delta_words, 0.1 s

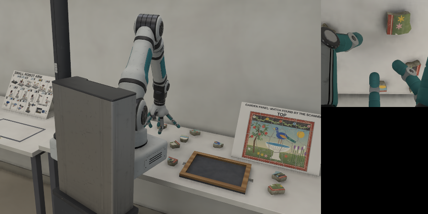R 15 642 1474, -4 99 14, -38 -14 91, 61, tips 0 -40 147, 113 -37 129, 22 30 147, -22 30 147, -113 -37 129. Base. Camera 746, 2 33 94, 100 -5 0

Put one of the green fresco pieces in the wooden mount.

R left 15 down 9 near 1 tipnear 2 cw 4 close 6t500504499i499500501m497497499r502497499l501500501 B500500500
